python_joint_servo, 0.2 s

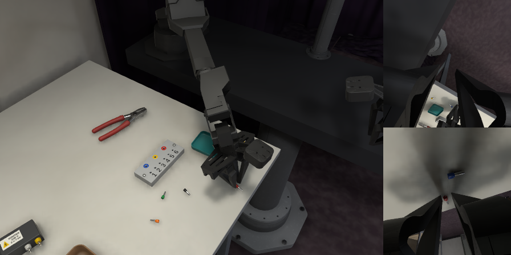R joints 48 54 52 14 57 -39, 445 27 815, 4 36 -93, -99 15 1, 16. L joints 45 -10 125 9 62 -29, 247 245 939, -5 -13 -99, 94 33 -9, 27. Camera 846 181 1433, -57 -41 -71, -58 82 -1
right.servo_j([0.846, 0.946, 0.902, 0.245, 0.998, -0.679])
right.gripper.move(0.016)
left.servo_j([0.785, -0.173, 2.174, 0.149, 1.087, -0.514])
left.gripper.move(0.027)

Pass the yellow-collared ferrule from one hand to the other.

right.servo_j([0.844, 0.925, 0.867, 0.227, 1.063, -0.655])
